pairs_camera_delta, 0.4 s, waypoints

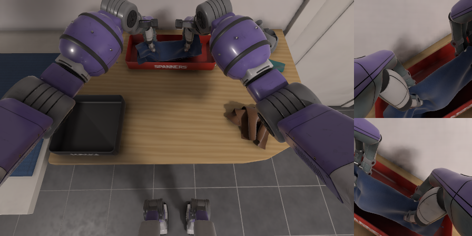R 34 -270 639, -16 42 89, -10 -91 40, 3, tips 16 33 125, 22 54 126, 4 49 124, -12 49 121. L -87 -274 646, 15 42 89, -11 91 -41, 5, tips 15 -28 126, 20 -50 126, 4 -47 124, -12 -47 122. Base. Head 0 66. Camera 558, 0 -41 -91

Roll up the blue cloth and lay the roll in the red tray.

R: position x=+0 y=-7 z=+42 rotation rx=+0.1 ry=+0.2 rz=-0.3 grip=-3 thumb thumb_x=+1 thumb_y=+20 thumb_z=-8 index index_x=-2 index_y=-11 index_z=-5 middle middle_x=+0 middle_y=-2 middle_z=-1 ring ring_x=+1 ring_y=-1 ring_z=-1 | L: position x=+0 y=-7 z=+42 rotation rx=+0.2 ry=+0.0 rz=+0.0 grip=-5 thumb thumb_x=+1 thumb_y=-22 thumb_z=-6 index index_x=+0 index_y=+13 index_z=-5 middle middle_x=+0 middle_y=+5 middle_z=-3 | base forward=+0 left=+0 turn_left=+0.0 | head pan=+0.0 tilt=-0.1
